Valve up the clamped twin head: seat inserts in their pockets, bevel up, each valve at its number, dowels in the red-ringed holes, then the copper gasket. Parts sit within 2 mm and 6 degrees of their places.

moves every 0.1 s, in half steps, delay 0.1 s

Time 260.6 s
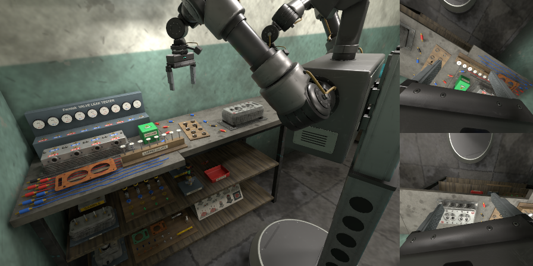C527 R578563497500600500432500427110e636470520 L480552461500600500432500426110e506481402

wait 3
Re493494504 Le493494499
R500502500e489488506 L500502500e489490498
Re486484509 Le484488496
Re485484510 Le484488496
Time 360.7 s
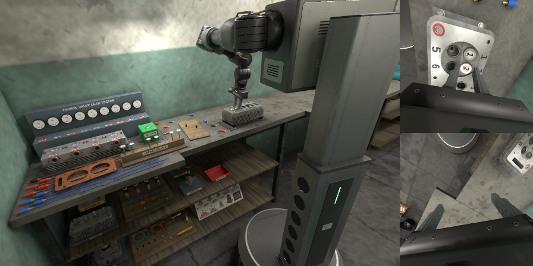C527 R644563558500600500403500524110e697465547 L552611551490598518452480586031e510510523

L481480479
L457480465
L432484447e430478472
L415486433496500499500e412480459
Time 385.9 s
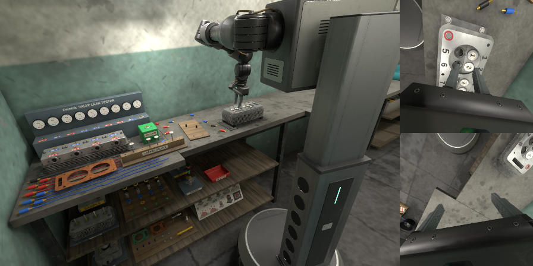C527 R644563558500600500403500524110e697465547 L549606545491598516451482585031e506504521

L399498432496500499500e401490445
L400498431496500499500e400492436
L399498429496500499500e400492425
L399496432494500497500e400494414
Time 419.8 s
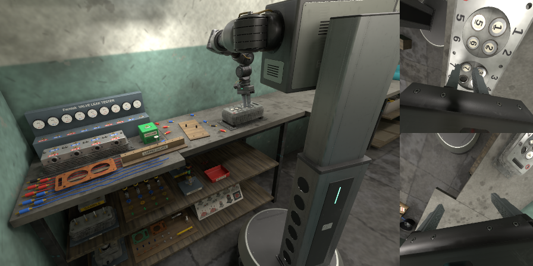C527 R644563558500600500403500524110e697465547 L568612551510598482452520585028e523515526

L497492500
L496486502500500500505
L491480497
L480480489
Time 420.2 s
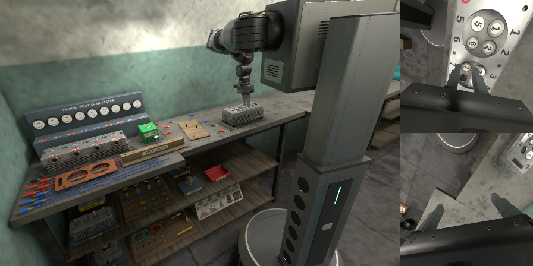C527 R644563558500600500403500524110e697465547 L568610551510598482452520585028e522514526

L454480473e444480489
L428484460e420476480
L411488446501500501500
L403492439506500503500
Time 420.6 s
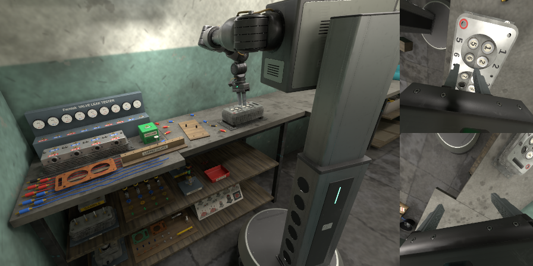C527 R644563558500600500403500524110e697465547 L558607546510598482452520585033e512510523

L400492436506500503500
L400494436506500503500
L402496435503500503500
L402498435503500503500e410486438
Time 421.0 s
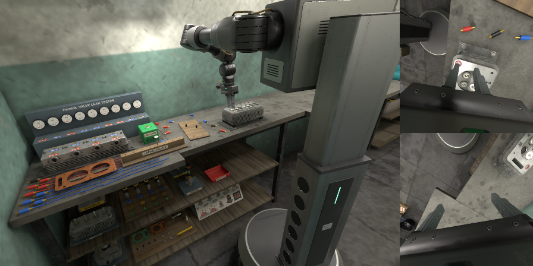C527 R644563558500600500403500524110e697465547 L538605533508599487451515586033e491507514

L400498436503500503500e415482433
L400498436503500503500
L402498435503500503500
L400496436503500503500
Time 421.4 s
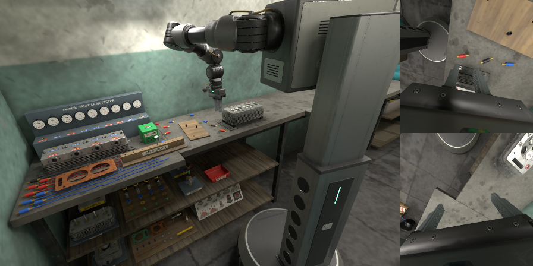C527 R644563558500600500403500524110e697465547 L519605520506599489451513586033e474505500

L400496436503500503500
L400496436503500503500
L403498436504500501500e439490393
L403498436504500501500
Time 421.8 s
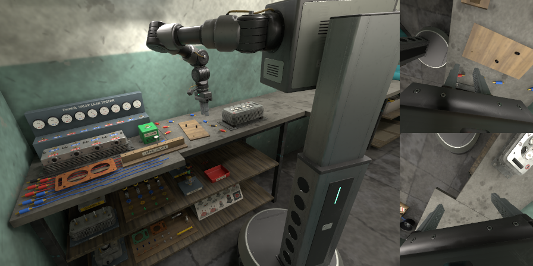C527 R644563558500600500403500524110e697465547 L499604507505600491451510587033e459504480

L402498438503500503500
L400498436503500503500e460516377
L400496436504500504500e467516375
L400496434504500504500e479512376
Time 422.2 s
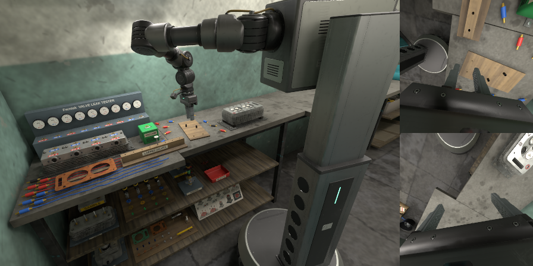C527 R644564558500600500403500524110e697465547 L480604494504600494451507587033e450504457

L400494436504500504500e487504386
L403498436e497508393
L402498438504500504500e500510395
L403500439507500504500
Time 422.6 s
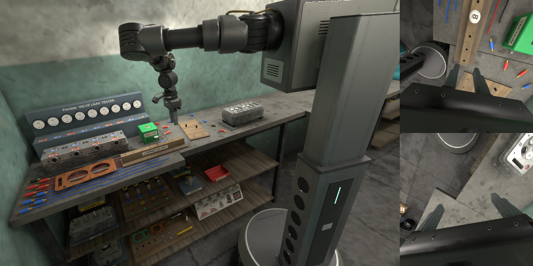C527 R644563558500600500403500524110e697465547 L460603481502600497451504587033e447506433

L409506442
L421510447
L444514463
L465516478
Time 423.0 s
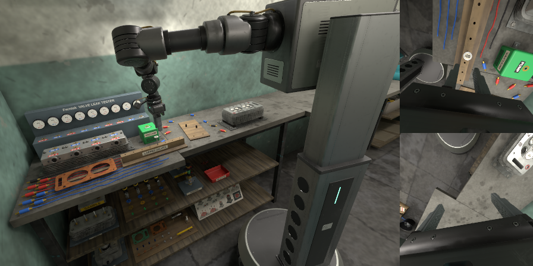C527 R644563558500600500403500524110e697465547 L443604469501600500451500587033e449508416

L486510492500500503500
hold
hold
L500500500
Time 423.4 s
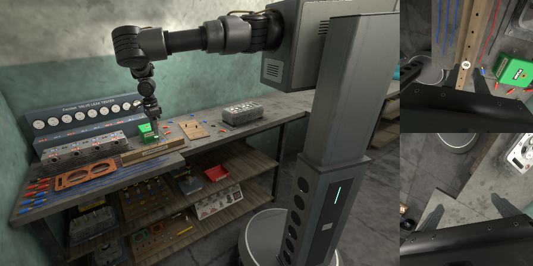C527 R644563558500600500403500524110e697465547 L440606467500600500451500587033e449509414

hold
L501506501
L501516501
L501526501500498500500
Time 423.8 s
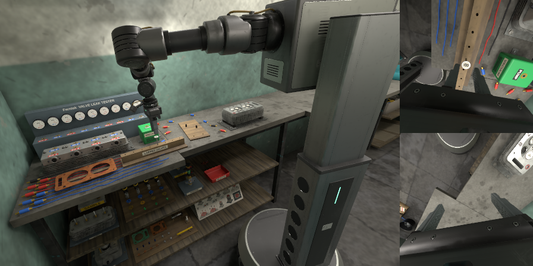C527 R644563558500600500403500524110e697465547 L440607467500600500451500587033e449509415

L503532500
L503530500
L500522500
L500512500
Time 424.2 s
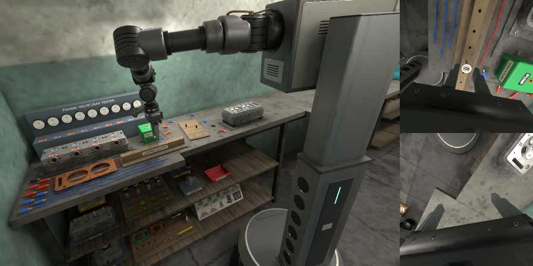C527 R644563558500600500403500524110e697465547 L440613468500600500450500587033e448509418

hold
hold
hold
L500500500500500500468
hold
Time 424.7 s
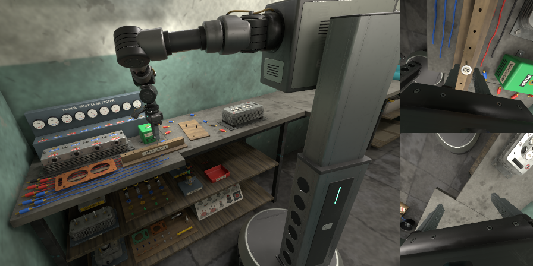C527 R644563558500600500403500524110e697465547 L440614467500600500450500587033e448509418

hold
hold
hold
hold
L500492500
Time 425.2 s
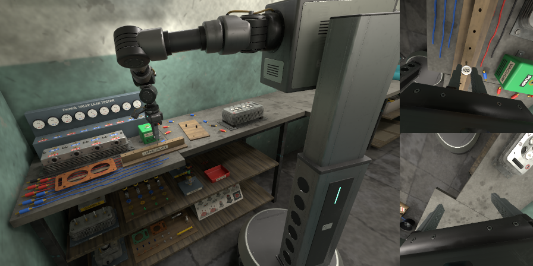C527 R644563558500600500403500524110e697465547 L440614467500600500450500587023e448509418

L500480500
L500464500
L500448500
L501446499
